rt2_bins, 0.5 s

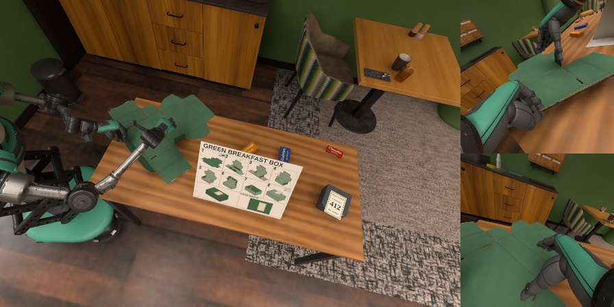R 674 -167 108, -6 37 -93, 85 50 14, 96, tips 15 -12 123, 21 101 126, 4 106 125, -12 106 122, -28 104 102. L 498 -97 60, 21 -22 -95, -97 -19 -18, 0, tips 16 -37 123, 22 -50 124, 5 -52 123, -13 -52 120, -27 -52 109. Base. Camera 566 -849 1065, 31 38 -87, 86 -51 9

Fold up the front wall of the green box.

0 124 145 79 141 148 101 0 128 128 128 128 128 128 128 128 128 128 128 128 128 128 128 128 128 128 128 128 128 255 128 128 128 128 128 128 128 128 128 128 128 128 128 128 128 128 128 128
